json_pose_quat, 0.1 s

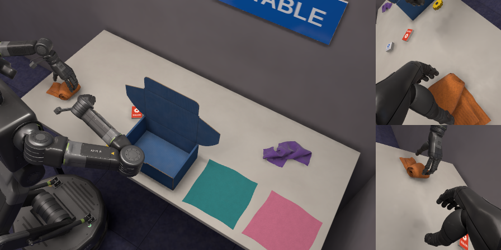R 320 -32 938, 8 11 -99, 58 80 14, 70, tips 15 4 125, 21 89 126, 4 89 125, -13 90 122, -28 91 109. L 370 239 870, -4 16 -99, -26 95 17, 93, tips 15 7 124, 21 -100 125, 4 -100 125, -13 -101 122, -27 -98 106. Base. Camera -155 -1068 2297, 45 39 -81, 69 -72 4
{"right": {"position": [0.320, -0.032, 0.938], "rotation": [0.022, 0.307, 0.949, 0.066], "gripper": 0.070, "thumb": [0.015, 0.004, 0.125], "index": [0.021, 0.089, 0.126], "middle": [0.004, 0.089, 0.125], "ring": [-0.013, 0.090, 0.122], "little": [-0.028, 0.091, 0.109]}, "left": {"position": [0.370, 0.239, 0.870], "rotation": [0.011, 0.134, -0.987, -0.084], "gripper": 0.093, "thumb": [0.015, 0.007, 0.124], "index": [0.021, -0.100, 0.125], "middle": [0.004, -0.100, 0.125], "ring": [-0.013, -0.101, 0.122], "little": [-0.027, -0.098, 0.106]}, "base": [0.000, 0.000, 0.000]}

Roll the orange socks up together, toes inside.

{"right": {"rotation": [0.022, 0.308, 0.949, 0.066], "index": [0.021, 0.090, 0.126], "little": [-0.028, 0.092, 0.109]}, "left": {"position": [0.370, 0.232, 0.855], "rotation": [0.012, 0.138, -0.987, -0.080], "gripper": 0.092, "thumb": [0.015, 0.006, 0.124], "middle": [0.004, -0.101, 0.125], "ring": [-0.013, -0.100, 0.122], "little": [-0.028, -0.100, 0.105]}}
